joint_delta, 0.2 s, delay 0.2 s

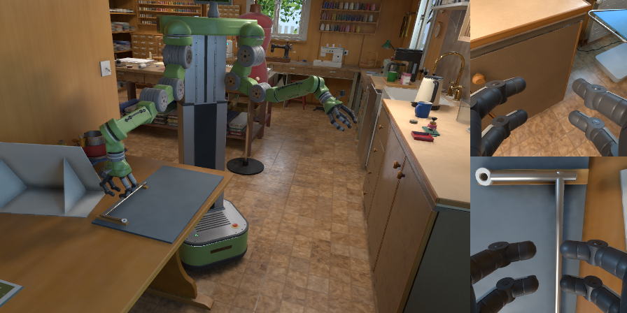R joints 39 34 39 16 34 -107 127, 523 -560 69, 0 0 -100, -67 -74 0, 20, tips 18 -18 131, 18 18 130, -18 18 130, -18 -18 131. L joints 28 -32 96 49 29 -69 97, 606 437 276, 78 25 -57, 30 -95 -1, 45, tips 18 30 147, 18 -30 147, -18 -30 146, -18 30 146. Torso joints 691. Base. Camera 1647 -646 706, -82 41 -40, 43 90 5

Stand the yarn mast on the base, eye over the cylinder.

R497496504500501499503501t500500500i500501500m500500500r500500500 L500500500500500500500499t500500500i500501500m500500500 B500500500
